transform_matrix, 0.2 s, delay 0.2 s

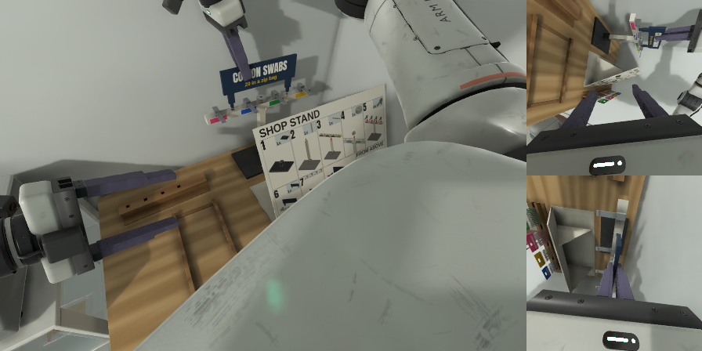R 552 -428 313, -10 -30 -95, 95 -30 0, 7. L 394 -94 251, -11 -92 -38, 24 -39 89, 85. Base. Head -46 50. Camera 124 -55 574, 45 -46 -76, -72 -70 0
right matrix: 0.287 0.953 -0.096 0.552 0.905 -0.302 -0.300 -0.428 -0.315 -0.001 -0.949 0.313; gripper: 0.007
left matrix: 0.965 0.240 -0.108 0.394 -0.006 -0.390 -0.921 -0.094 -0.263 0.889 -0.375 0.251; gripper: 0.085
base: 0.000 0.000 0.000
head: -0.797 0.867

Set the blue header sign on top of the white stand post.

right matrix: 0.288 0.953 -0.096 0.551 0.904 -0.303 -0.302 -0.427 -0.317 0.000 -0.949 0.302; gripper: 0.000
left matrix: 0.965 0.240 -0.108 0.394 -0.006 -0.390 -0.921 -0.094 -0.263 0.889 -0.374 0.251
